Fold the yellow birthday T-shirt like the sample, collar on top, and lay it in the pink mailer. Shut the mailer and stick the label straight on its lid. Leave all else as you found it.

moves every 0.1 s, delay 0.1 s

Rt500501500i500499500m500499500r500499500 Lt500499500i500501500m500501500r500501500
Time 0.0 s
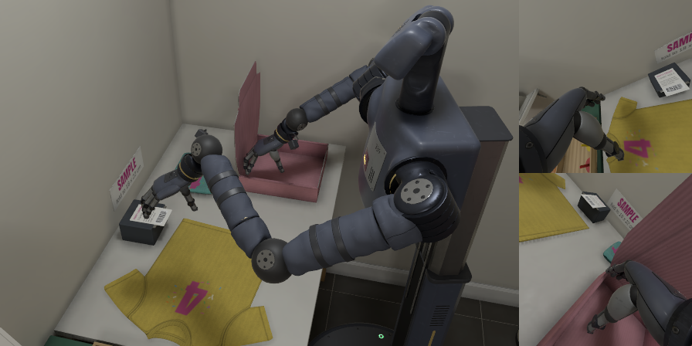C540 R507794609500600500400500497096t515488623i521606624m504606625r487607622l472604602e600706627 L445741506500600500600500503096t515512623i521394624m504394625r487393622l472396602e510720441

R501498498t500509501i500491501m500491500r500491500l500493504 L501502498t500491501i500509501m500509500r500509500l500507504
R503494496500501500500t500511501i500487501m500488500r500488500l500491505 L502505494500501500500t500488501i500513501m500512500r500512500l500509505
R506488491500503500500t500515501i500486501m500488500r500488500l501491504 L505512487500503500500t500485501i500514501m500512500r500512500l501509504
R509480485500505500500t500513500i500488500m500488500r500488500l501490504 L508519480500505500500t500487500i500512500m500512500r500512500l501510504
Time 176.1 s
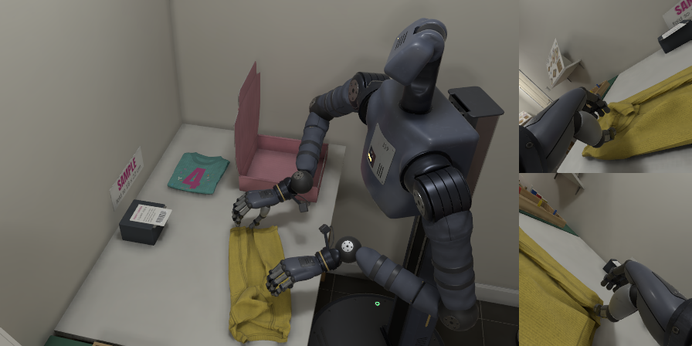C540 R492800553452586484418449473034t515520625i521569626m504569625r488570622l472572609e557751644 L515799490450586490584551517030t515476624i521431625m504430625r487430621l472428610e623777447

R507484491500491494500 L495483488502516495500
R506485490500491494500 L495485486502515495500
R506487489501491494500t500501500 L495488485502515494500
R506490487501492494500 L494490484502516494500
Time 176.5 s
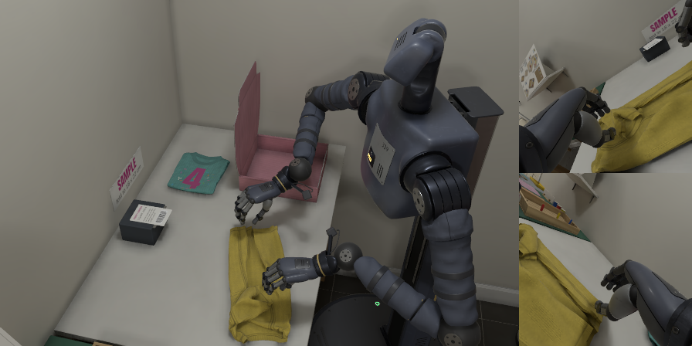C540 R495794549462590479418457461030t515524624i521569626m504569625r488570622l472572609e553745646 L513792484457590503590543497030t515476624i521431625m504430625r487430621l472428610e615769427

R506493486501492494500 L493493484503516494500
R507494484501491494500 L492495485502516494500
R508495484502490494500 L492497486500516495500
R508496483503490494500 L492498486500516495500
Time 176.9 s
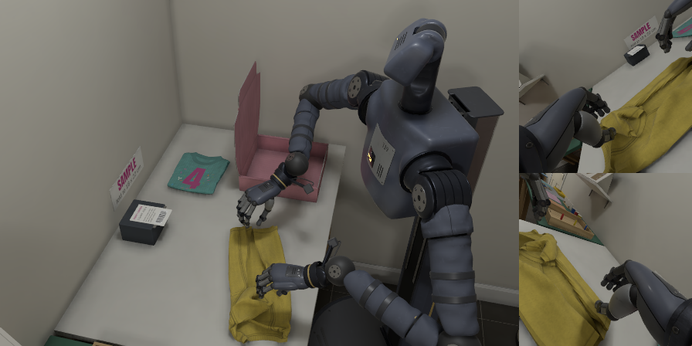C540 R499791542474594477421465450030t515524624i521569626m504569625r488570622l472572609e547743645 L510790478466593514590536475030t515476624i521431625m504430625r487430621l472428610e606754409

R508496481504491494500e479497489 L491498486500516495500
R509496478504491494500 L489498485499516495500
R509497476504490494500 L488499484499516495500
R509497474503490494500 L488499484500515495500
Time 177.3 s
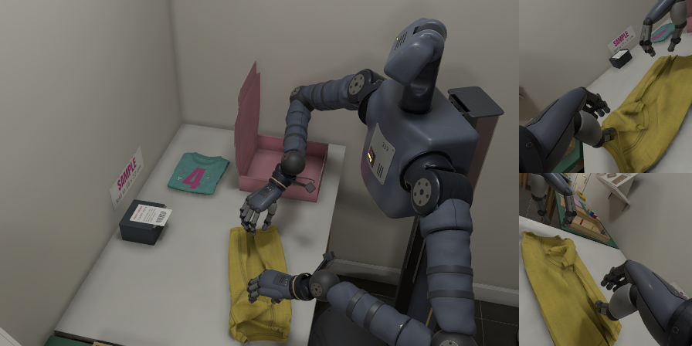C540 R503790533486597479427476437030t515524624i521569626m504569625r488570622l472572609e538743639 L506789472477596519584529454030t515476624i521431625m504430625r487430621l472428610e596738398

R509497473503491494500 L487498484500515495500
R509498472503491494500 L485499484499515496500
R509498471503491494500 L484499484499515496500e481493501
R510498469503491494500 L484498485499516495500e482504505
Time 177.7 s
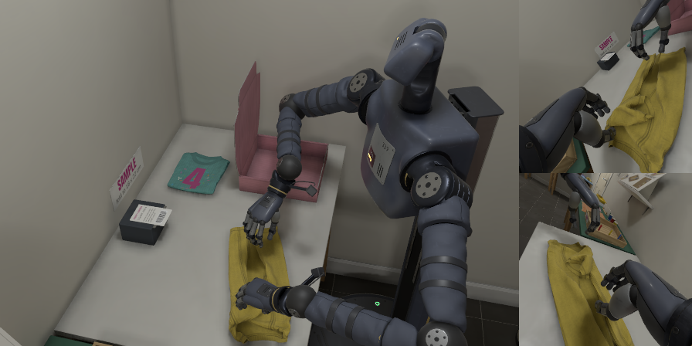C540 R507789521497598483434485426030t515524624i521569626m504569625r488570622l472572609e529745628 L500789464488597521573523436030t515476624i521431625m504430625r487430621l472428610e586729396

R510498466504491494500 L483498485500516496500e480507507
R509499467504491495500 L484498485500515496500
R508499470503492495500e482498469 L485498486500514497500
R507499478501494496500e487497477 L489499490500511498500
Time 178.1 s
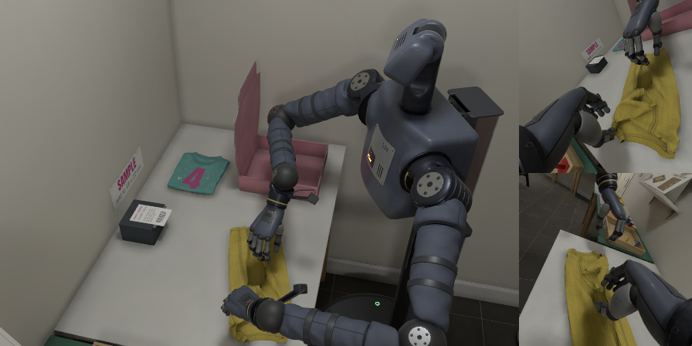C540 R512789507507599489444495417030t515524624i521569626m504569625r488570622l472572609e519746613 L493789458499597523558519421030t515476624i521431625m504430625r487430621l472428610e578732399

R505499486501497498500 L493499494499506498500
R502500493500499499500 L497500498499503499500
hold
hold
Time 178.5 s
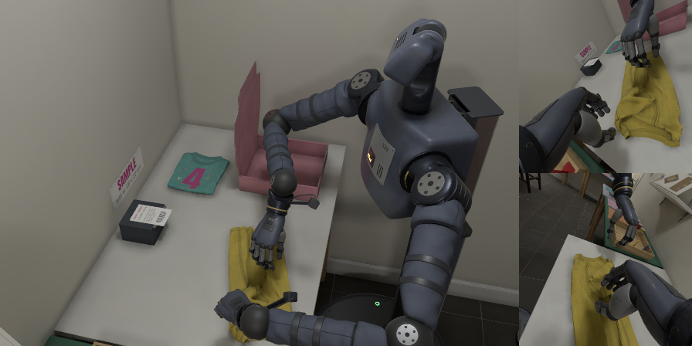C540 R513789503510599489446496416030t515524624i521569626m504569625r488570622l472572609e517746609 L491788456502597522553518417030t515476624i521431625m504430625r487430621l472428610e574732401

hold
R501499495500499500500t500498500i500502499m500502500r500502500l500502500 L499501501499501500500t500502500i500498500m500498500r500498500l500498500
R502500489501497500500 L498501502499503500500
R503501479501495501500i500502500 L497503505498506500500
R503503470501493501500 L496505507497509500500
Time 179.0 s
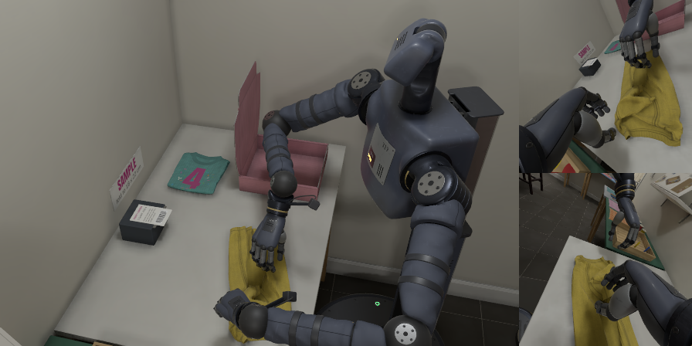C540 R514789499510599490449497414033t515523624i521571625m504571625r488571622l472573609e516746604 L490789457503598521550517415034t515477624i521429625m504429625r487429621l472426610e572733402

R505506462502491501500 L495508509495512500500
R505508458502490501500 L494511509494513500500
R505511459501490502500 L494515509494514500500
R505514462501489502500 L496517509495515500500
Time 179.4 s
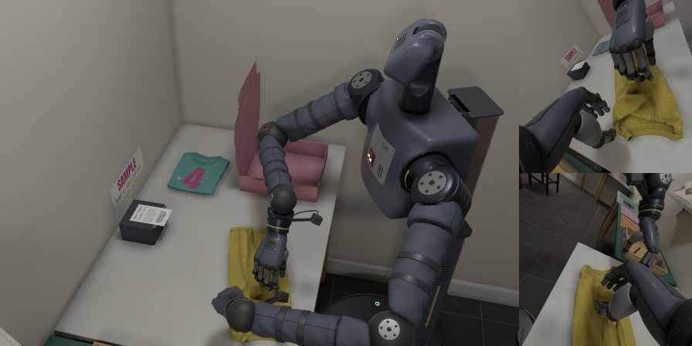C540 R515792483510599494461499408034t515522624i521572625m504571625r488572622l472573609e513747586 L488793460506599513534510407034t515478624i521429625m504428625r487428621l472426610e563735408

R504517465501489501500e499497463 L498519509495514500500
R502520468501489501500 L498521508495512500500
R502524474501491501500 L499522506496510500500
R502526481500493500500 L500520505497507500500
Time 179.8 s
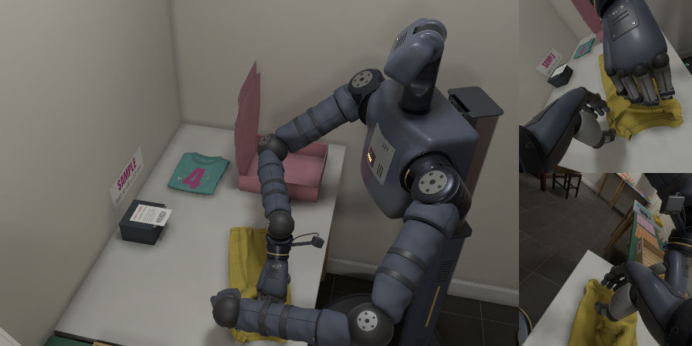C540 R517800468508600498477500403034t515522624i521571625m504571625r488572622l472573609e514747571 L487802463508600504515503401034t515478624i521429625m504428625r487428621l472426610e556738415

R501521489499495500500 L500515503498504500500
R500513495499497500500 L500509502
R500506498 L500504502499500500500
hold
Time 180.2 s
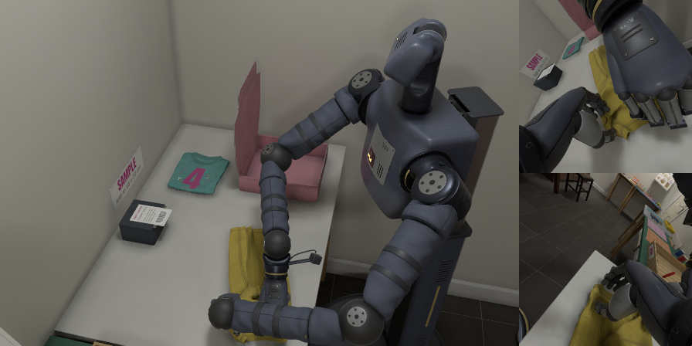C540 R517808463509600499484500401034t515522624i521571625m504571625r488572622l472573609e516748567 L487808464508600501509501400034t515478624i521429625m504428625r487428621l472426610e554740418

L500500500
hold
hold
R500504501 L500504500
R501509501 L500508501
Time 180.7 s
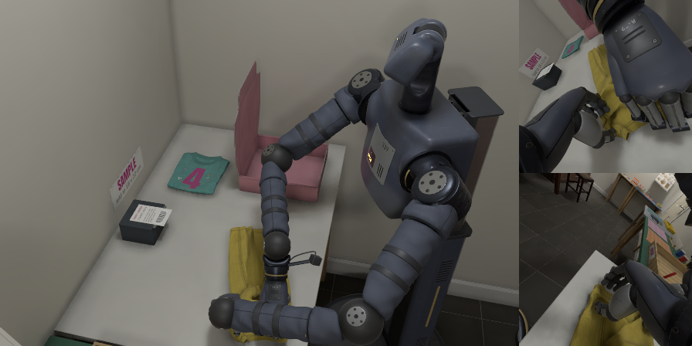C540 R517808463509600498484500401034t515522624i521571625m504571625r488572622l472573609e516749567 L487808464508600501510500400034t515478624i521429625m504428625r487428621l472426610e554740418

R501511501500499500500 L500510502
R501509500 L500509501
R501505500 L500506501
hold
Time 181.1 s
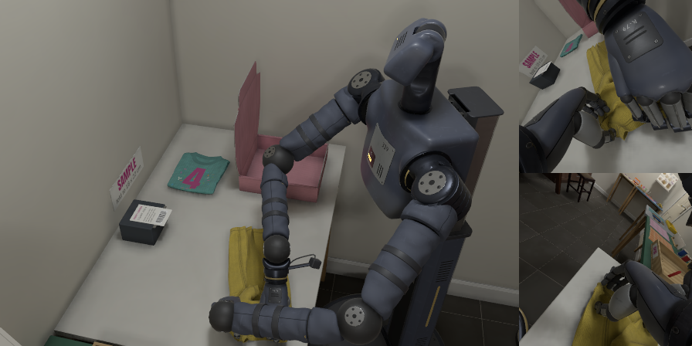C540 R518812463509600498485500401034t515522624i521571625m504571625r488572622l472573609e517750567 L487812465508600501510500400034t515478624i521429625m504428625r487428621l472426610e554742419

hold
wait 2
R500501500 Lm499500500
R500502500 L501502500
R500503500 L501503500
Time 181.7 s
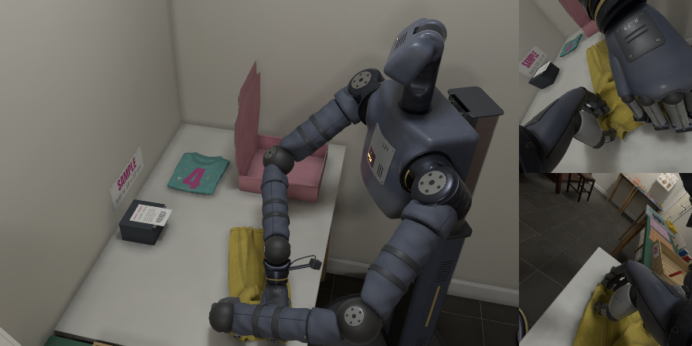C540 R518813463509600498485500401034t515522624i521571625m504571625r488572622l472573609e517751567 L487812465508600501510500400034t515478624i521429625m504429625r487428621l472426610e554742419

R500503500 L500503500m500500501
R501504500 L500503500
R501504500
R500504501 L500503499
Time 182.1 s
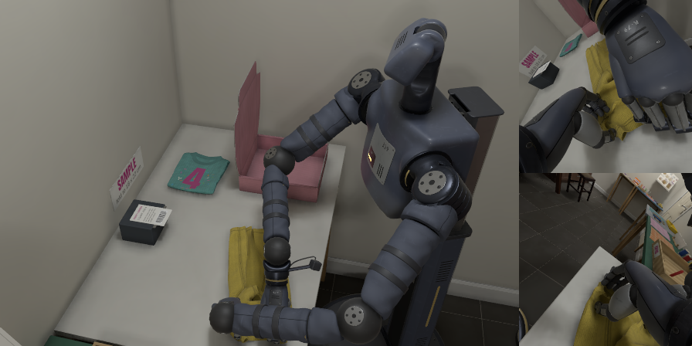C540 R518813463509600498485500401034t515522624i521571625m504571625r488572622l472573609e518751566 L487813465508600501510500400033t515478624i521429625m504430625r487428621l472426610e554742420

L500504499
Rt500500501
R500504500 Lm500498501
Li500499501
hold
Rt501500500
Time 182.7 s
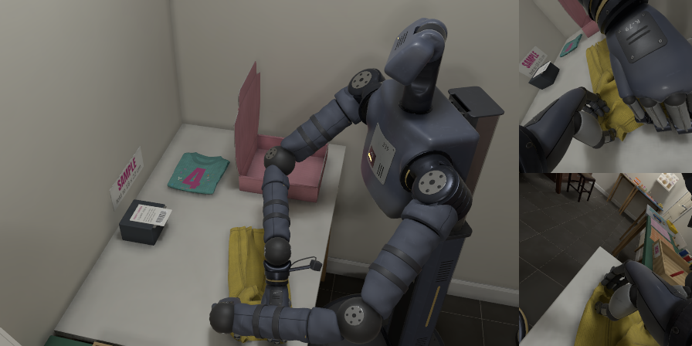C540 R518813463509600499485500401034t514522625i521571625m504571625r488572622l472573609e517751566 L487813465508600501510501400033t515478624i521429626m504430625r487428621l472426610e554743420

Rt501504500i500497500m500498500r500497500l500497500 Lt500498500i500503500m500501501r500502500l500501500
Rt501506500i500495500m500495500r500494500l500494500 Lt500496500i500507499m500504500r500504500l500504500
R499504501i500495500 L501504499t500496500r500504500
Rt501506500i500494500m500495500r500494500l500495500 Lt500496500i500506499m500504500r500504500l501504500
R500503500t500506500i500494500m500495500r500494500l500495500 Lt500496500i500504500m500504501r500504500l501506500
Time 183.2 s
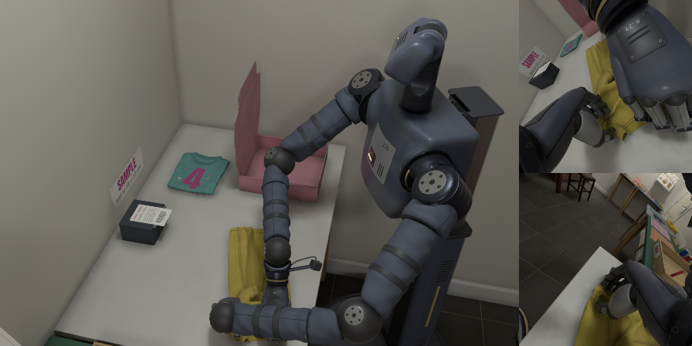C540 R518813463509600499485500401026t515525625i521567626m504566625r488566622l472568609e517751566 L487813466508600501510501400025t515474624i521435625m504434624r487432621l472429610e554743420

Rt500506500i500494500m500495500r500494500l500495500 Lt500496500i500504500r500504500
R499504500t500507499i500494499m500495500r500494500l500495500 L500504498t500496500i500504500m500503501r500504500l500506499
Rt500507499i500494500m500495500r500494500l500495500 Lt500496500i500504500m500504501r500504500l500506499
Rt500507499i500494500m500495500r500494500l500495500 Lt500496500i500504500r500504500l500505500
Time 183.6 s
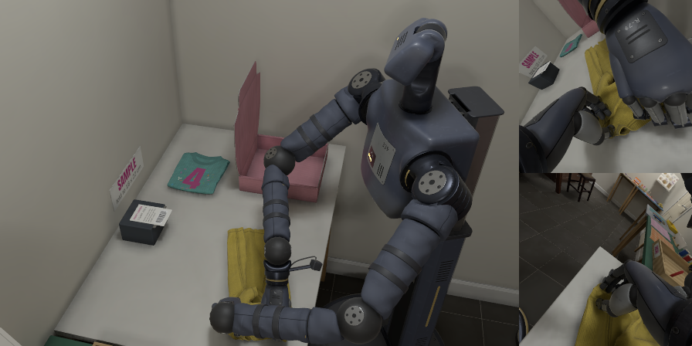C540 R518813463509600499485500401015t515530625i521560625m504560625r488559622l472562609e517751566 L487813466508600501510501400015t515470624i521440625m504439624r487437621l473436609e554743420

Ri500495500m500495500r500494500l501495500 Lt500496500i500504500m500503501r500504500l500504500
Rt500501500i500493500m500495500r500494500l501495500 Lt500496500i500504500m500504501r500504500l500504500
Ri500493499m500495500r500494499l500495500 Lt500496500i500504500r500505500l500505500
R500505501i500491498m500494499r500495499l500495500 Lt500495500i500505500m500504501r500505500l500505500
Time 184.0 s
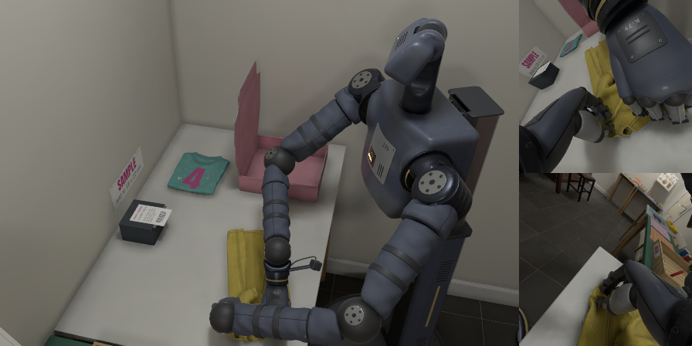C540 R518813463509600498485500401008t515532625i521555627m504555626r488551622l473555609e517751566 L487813466508600501510501400006t515465624i521445625m504444625r487442621l473442609e554743420

R500505501m500494499l500495500 Lt499495500i500505500m500504501r500505500l500505500
Ri500497499m500494499l500496500 Lt499494500i500505500m500504501r500505500l500505500
Rt501508498i500496499m500499499 L501504498t500493500i500506499m500499501r500505500l500505500
Rt503524492i499488495m500495497 Lt500492499m500498500r500505500
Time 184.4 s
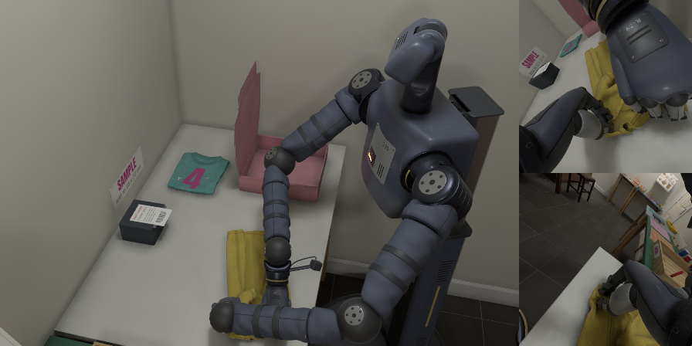C540 R518813463509600498485499401004t514531625i521550625m504550626r488547621l472550609e518751566 L487813466508600501510501400000t515464626i521448626m504448625r487449622l472448609e554743420

Rt505538483i498480491m501491495 Lt501482494i499509497m500505498
Rt506543478i496477488m501489494 L501504498t503467484i497517492m500510496
Ri496476487m501489494 Lt506455473i496525487m501513494
Rt506541478 Lm501512494
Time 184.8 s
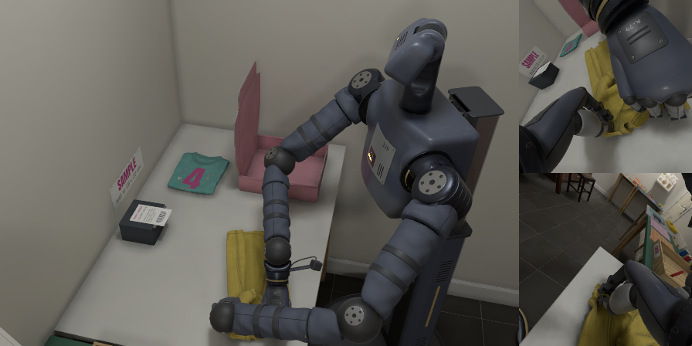C540 R518813463509600498485500401000t515536624i521549625m505550625r488547621l472549609e518751567 L487813466508600501510500400000t516461625i524448626m504450624r487453622l472451609e554743420

Ri496475487 Lt506458475
R499505501m497487493
L500504498t508460476
hold
